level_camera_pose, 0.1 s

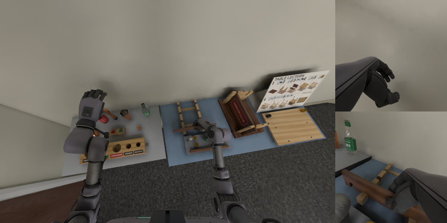R 200 806 216, -37 93 -6, -23 -3 97, 5, tips 15 35 123, 21 56 125, 5 55 125, -11 54 123, -29 52 110. L -316 479 269, -17 62 76, -30 70 -64, 36, tips 15 -22 124, 23 -72 125, 5 -72 125, -13 -72 122, -34 -73 109. Base. Head 0 67. Camera 865, 0 92 39, 100 0 0
R550701304463593494477497597005t500500500i500500500m500500500r500500500l500500500 L421620317483562576470570436036t500500500i500500500m500500500r500500500l500500500 B500500500 E500500

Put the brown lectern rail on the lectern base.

R550699304463593494477497597000t507543474i498475487m500487493r501492496l500496499 E501500
